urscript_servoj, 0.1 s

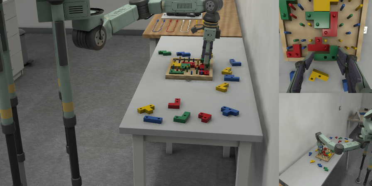R joints -45 99 84 91 80 100 157, 755 2 60, -7 4 -100, 39 92 0, 64. Torso joints 571. Base. Camera 44 -1704 662, 21 90 -39, 97 -23 -2
servoj([-0.7906, 1.7205, 1.4737, 1.5839, 1.3905, 1.7428, 2.7332])
rq_move(120)
set_torso([0.571])
set_base([0.000, 0.000, 0.0000])

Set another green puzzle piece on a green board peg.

servoj([-0.7924, 1.7162, 1.4800, 1.5882, 1.3939, 1.7338, 2.7322])
rq_move(130)
